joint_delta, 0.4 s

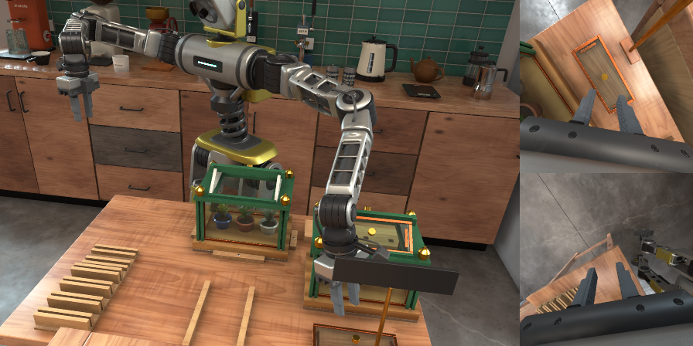R joints 111 59 -103 116 -79 89 133, 390 -241 282, 0 0 -100, -98 -22 0, 32. L joints 87 75 -115 60 -91 61 66, 388 657 101, 0 25 -97, 97 -22 -6, 35. Torso joints 480. Base. Camera 1037 899 735, -71 -53 -46, -61 79 5

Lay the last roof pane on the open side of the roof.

L404441506365577430550500 B500500500
